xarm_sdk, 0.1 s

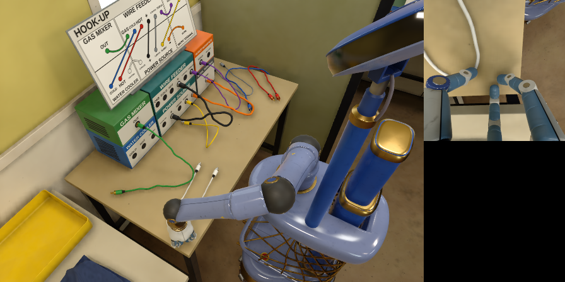R 327 419 816, 4 -3 -100, -82 57 -5, 29, tips 0 -41 146, 12 7 147, -11 7 147. Base. Camera -35 719 1911, 36 -53 -76, -85 -52 -4
arm.set_servo_cartesian([327.3, 419.1, 815.8, -177.1, -0.3, -124.7])
arm.set_gripper_position(175)
arm.move_thumb(0.0, -41.2, 146.4)
arm.move_index(11.7, 7.1, 147.3)
arm.move_middle(-11.3, 6.8, 147.2)
base.move(0.0, 0.0, 0.0)

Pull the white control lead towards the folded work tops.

arm.set_servo_cartesian([327.4, 419.0, 813.7, -177.1, -0.3, -124.8])
arm.set_gripper_position(213)
arm.move_thumb(0.0, -42.6, 147.1)
arm.move_index(15.4, 9.3, 149.0)
arm.move_middle(-15.1, 8.3, 148.9)
